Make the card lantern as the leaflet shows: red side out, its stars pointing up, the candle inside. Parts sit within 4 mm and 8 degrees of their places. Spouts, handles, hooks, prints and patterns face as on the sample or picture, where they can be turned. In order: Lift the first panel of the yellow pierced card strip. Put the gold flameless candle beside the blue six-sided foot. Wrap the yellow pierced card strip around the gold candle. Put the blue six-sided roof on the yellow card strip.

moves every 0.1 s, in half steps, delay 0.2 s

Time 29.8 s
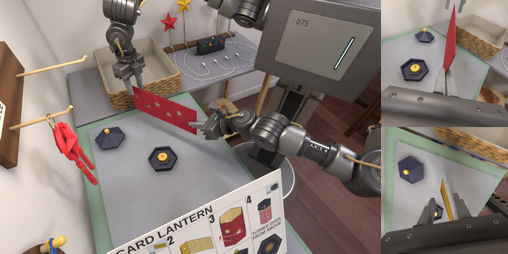C550 R446626404500600501554500584040e465539459 L500640371427550547554500584001e600606300

hold
hold
hold
R501498502
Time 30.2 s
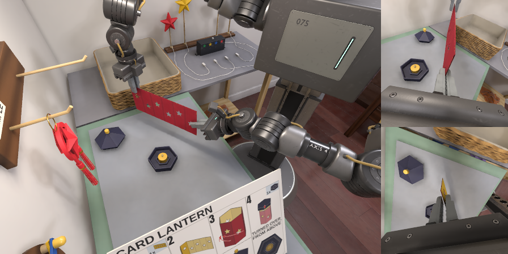C550 R446626404500600501554500584001e465540459 L500640371427550547554500584001e600606300

R505498506500508500500
R510500513500516500500 L499500498500498500500
R517500522499530498500 L498500497500496500500
R524500532499544498500 L495500496498494501500
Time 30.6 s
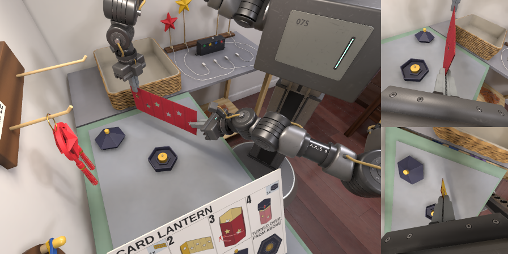C550 R446626404500600501555500584001e465540460 L500640371427550547554500584001e600606300

R531498534499558498500 L495500496498492501500
R537498535500566500500 L495500496501490502500
R540498529500570500500e507512538 L492500493501490502500
R541500524499570498500e507508535 L491498492500490500500
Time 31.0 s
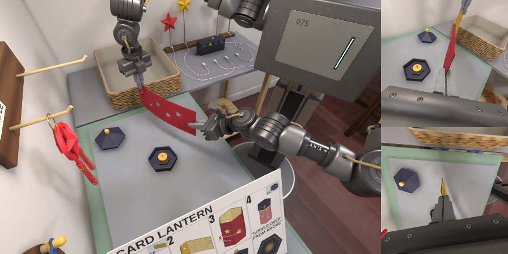C550 R451626410500600500578500563001e466542467 L499640371425550544551500586001e600607301

R542500518499570498500 L490498490500490500500
R544500514499570498500 L491500492500490500500
R546502510499572498500 L491500492500490500500
R545500503499572498500 L490500490500490500500
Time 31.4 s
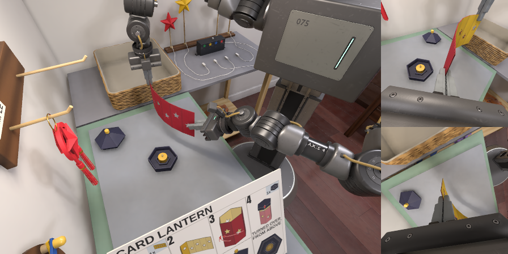C550 R459626416500600500598500518001e467545474 L497640369422550538544500590001e600608301

R544500499499572498500 L489500489502490499500
R544500494499570498500e502490493 L489502489502490499500
R544500489500570500500 L489502489500490500500
R543500484500570500500 L490502490500488500500
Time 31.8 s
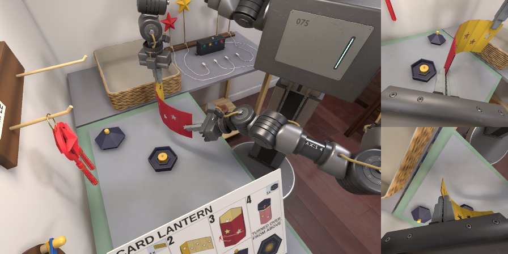C550 R468626417500600500595500468001e467546476 L495640367420550533538500593001e599609303

R543500480500572500500 L489502489500488500500
R539502475499572498500 L489502489500490500500
R537502469499570498500 L489502489500490500500
R534502466500570500500e497476454 L486502488502490499500
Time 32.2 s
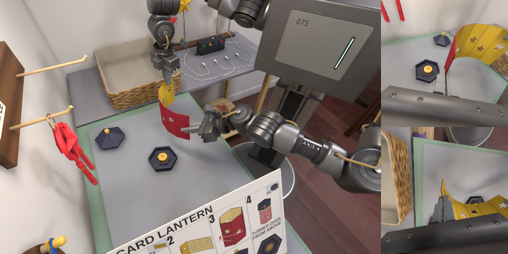C550 R477627414500600500567500426001e467543472 L492640365417550526530500595001e598610304

R532502463500570500500e500472447 L486502488500490500500
R529502460498572501500 L487502487500490500500
R527504456498572501500 L487502487500490500500
R522504453500572500500 L487504487502490499500
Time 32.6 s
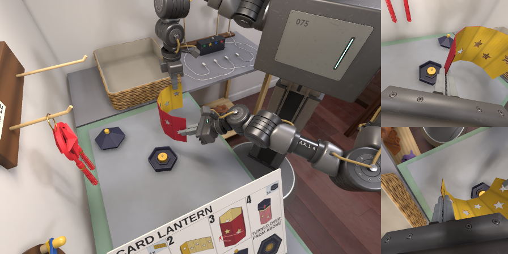C550 R484627407500600500524500403001e466539462 L489641362416550521524500597001e597611305

R516504452500572500500 L486504488500488497500e490496507
R514504449500572500500 L486506485499488498500e490494507
R511506449501570502500 L486506485500490500500
R507506447501570502500e507490437 L486506485500490500500
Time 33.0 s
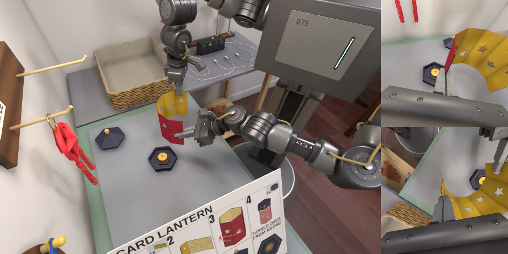C550 R489628398500600500473500404001e466536450 L487642360415550515517500599001e596611307

R501508446501572502500e509492440 L486506488499490498500
R498508446500572500500 L486506488499490498500
R495508448500572500500 L485508487500490497500
R490510447501572502500 L485508484502488499500
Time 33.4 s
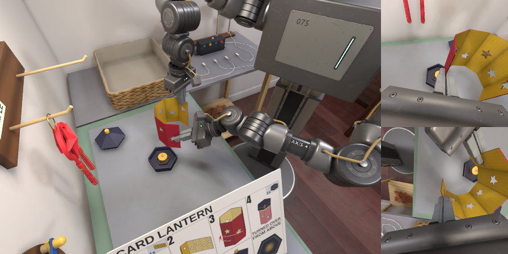C550 R490629387500600500430500428001e467534437 L484643357414550509510500599001e594611309

R487510447501572502500 L485510484500488500500
R485512448501572502500e509506453 L486510485500490500500
R482512451501570502500 L486510485500490500500
R478512451501570502500 L483510485500488500500
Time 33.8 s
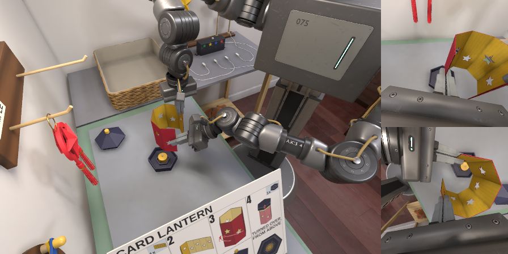C550 R488631375500600500404500471001e468535427 L480645354413550503503500600001e592612311

R475514454500572500500 L483512485499488498500
R471514456500572500500 L483512485499490498500
R471516459501570502500e506518465 L483514485500490500500
R471518459501570502500e508518464 L485514484500490500500
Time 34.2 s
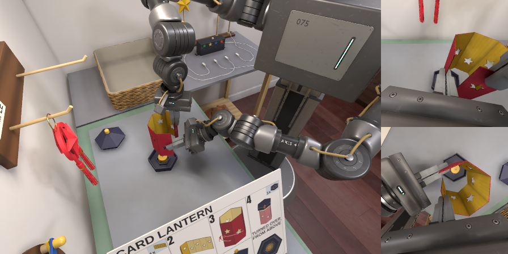C550 R485633366500600500401500515001e469538419 L477647351413550497497500600001e591613314

R475520464501564502500e506520468 L486518485500490500500
R475524471500554500500 L489520489500490500500
R481526482498540501500 L491522492
R487526490501526502500 L494522495498496501500
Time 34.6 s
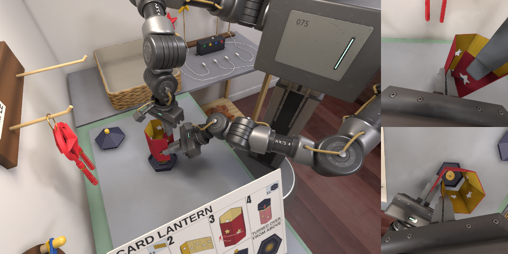C550 R478637357500600501424500565001e470542412 L473651348414550491490500599001e589614317

R495520494501514502500e495528494 L498518497
R500514497e493526500 L502512499500498500500
R500508500
hold
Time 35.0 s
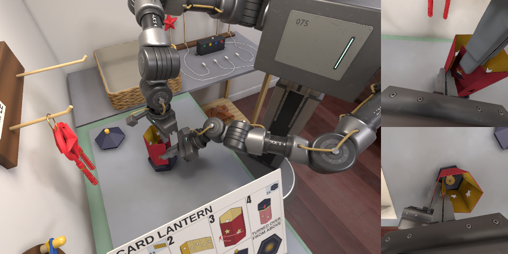C550 R475642354500600500438500579001e470548409 L472656347414550489487500599001e588615320

hold
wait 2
R501502502 L500500500
R501506502 L501504502
R500508503 L501506502
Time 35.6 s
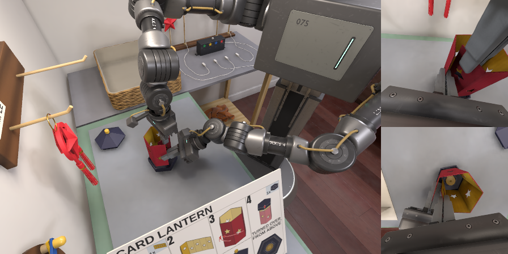C550 R475642354500600500439500579001e469550410 L472657347414550489487500599001e588616320

R500510503 L502508499
R501510502 L502508499
R501512502 L502510499
R503512500500500500500 L500510500
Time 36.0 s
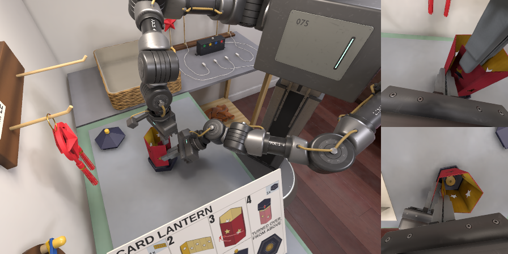C550 R475644354500600500439500579001e469550410 L472658347414550489487500599001e588616320

R501510502500498500500 L500508500
R504508502500494500500 L500506500500500500500
R507508502501490502500 L500506497500502500500
R508508501501488502500 L499506496500502500500
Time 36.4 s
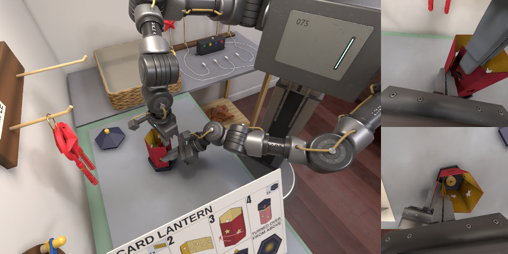C550 R475646354500600500438500578001e469552409 L472660347414550489487500599001e588617321

R508506501500488500500 L499504496500504500500e499492496
R507506502500490500500 L500504497
R505504504500492500500
R504504502
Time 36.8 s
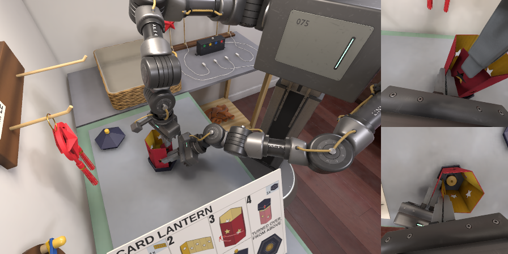C550 R477647354500600500431500573001e469552409 L472661346414550491490500599001e588617321

L499500498500500500500
hold
hold
L499500498500500500510
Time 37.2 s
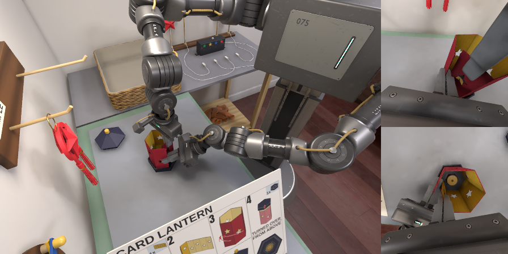C550 R477648354500600500429500570001e469552409 L472662346414550492491500600001e588616320

L499500498500500500506
L502500499500498500500
R500502500500498500500 L506496505
R501502502500496500500 L512492503
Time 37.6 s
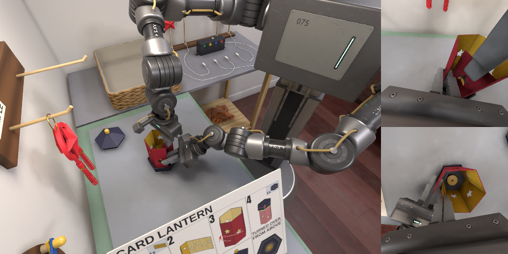C550 R477648355500600500429500570001e469552409 L472662346414550492491500600011e589616320

R502502503500488500500 L521486501
R502502503501478502500 L528480504
R504502502501470502500 L532478503
R502504499500468503500 L534478504
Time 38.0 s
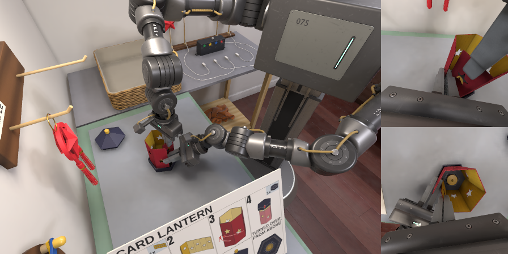C550 R478648355500600500426500567001e469552409 L474661346414550491490500600004e590617319

R501508494500466503500 L535474506
R502510493501468502500 L536476505
R504508492501474502500 L537480502e521496471
R502512493500482500500e507498487 L535482503
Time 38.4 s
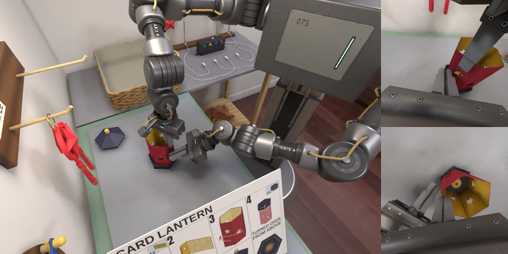C550 R479648355500600500413500549001e469552409 L480657347414550491490500600004e594617314

R501512494e504500492 L524486502
R499514496 L514492502
L504498499
R499512498499498498513
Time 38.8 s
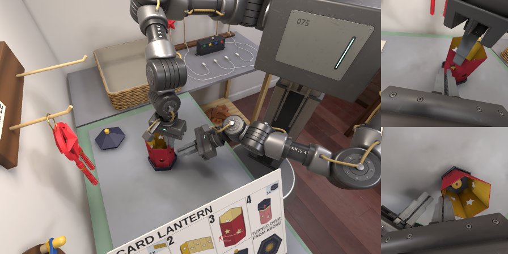C550 R480648354499600501407499537001e470551406 L487653348414550492490500600004e598616309

hold
hold
hold
R500496500
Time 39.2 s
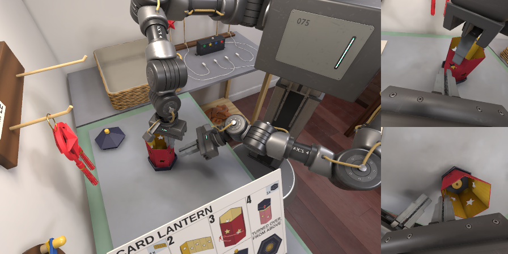C550 R480649353499600501407499537007e470551406 L488652348414550491490500600004e599616308

R503486500
R502476499
R499462498
R499454498 L500500500
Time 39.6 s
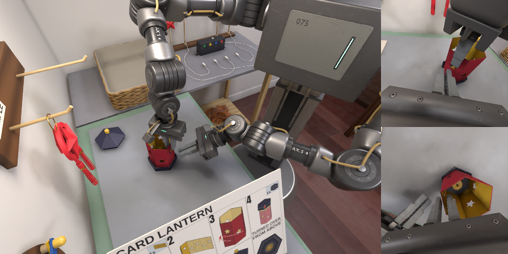C550 R480649353500600500407500536014e470551407 L488652348414550492490500600004e598616308

R500456500
R501466502
hold
R500494500
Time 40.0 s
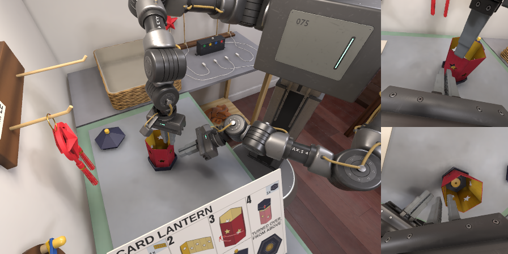C550 R479642353500600500407500536014e471547408 L488652348414550492490500600004e598616308

R500500500
hold
hold
hold
